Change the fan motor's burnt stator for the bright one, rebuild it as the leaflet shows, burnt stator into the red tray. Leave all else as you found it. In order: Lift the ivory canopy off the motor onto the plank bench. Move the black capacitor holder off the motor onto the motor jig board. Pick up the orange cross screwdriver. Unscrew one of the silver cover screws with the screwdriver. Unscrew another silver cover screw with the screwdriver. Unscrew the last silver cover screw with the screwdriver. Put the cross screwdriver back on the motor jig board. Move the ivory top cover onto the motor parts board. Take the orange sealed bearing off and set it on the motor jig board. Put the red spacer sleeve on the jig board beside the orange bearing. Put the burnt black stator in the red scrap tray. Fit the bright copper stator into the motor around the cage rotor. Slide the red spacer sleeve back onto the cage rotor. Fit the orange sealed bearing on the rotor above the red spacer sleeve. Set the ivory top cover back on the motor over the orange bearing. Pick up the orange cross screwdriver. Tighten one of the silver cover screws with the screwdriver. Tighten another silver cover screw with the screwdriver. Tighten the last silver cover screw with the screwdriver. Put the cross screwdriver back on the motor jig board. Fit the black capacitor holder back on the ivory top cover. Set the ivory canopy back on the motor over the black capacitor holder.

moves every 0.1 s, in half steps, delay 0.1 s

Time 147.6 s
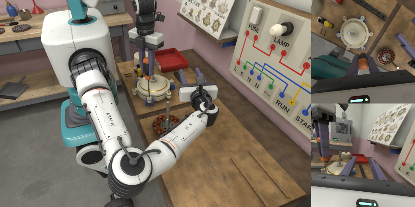C542 R534612419494506600600499506054e485598299 L491616422500600500588500452029e461524486

L500490500500540500500
L500496500500584500500
L499500502500604500500
L502500499501606502500e532536524
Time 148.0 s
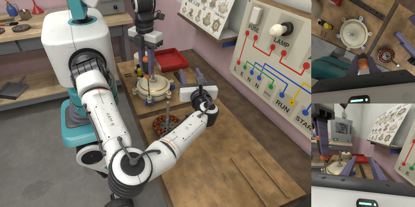C542 R534612419494506600600499506054e485598299 L491614422500600500574500433029e463526488

L502500499501606502500
L498500501500606500500e527534519
L501500502500606500500
L501500502500606500500e523534514
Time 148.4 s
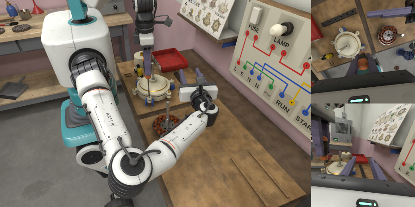C542 R534612419494506600600499506054e485598299 L491614422500600500513500401029e470534493

L500500500500606500500
L500498500500606500500
L501500502500606500500e519532507
L502500499500606500500
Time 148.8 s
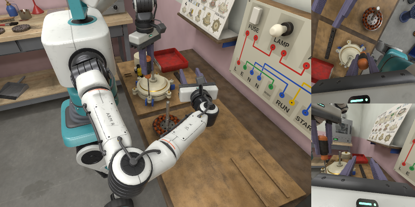C542 R534612419494506600600499506054e485598299 L491614422500600500430500429029e475543495

L502500499500606500500
L502500499500606500500e515530502
L502500499500606500500
L500500500500606500500
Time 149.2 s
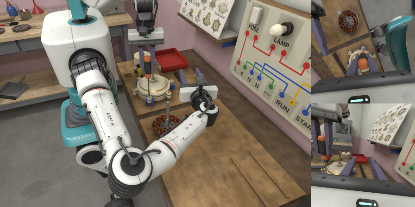C542 R534613419494506600600499506054e485598299 L492614422499600500400499501029e479550496

L498500501499606498500e511526501
L498500501499606498500
L502500499500606500500
L499500498500606500500e509524495
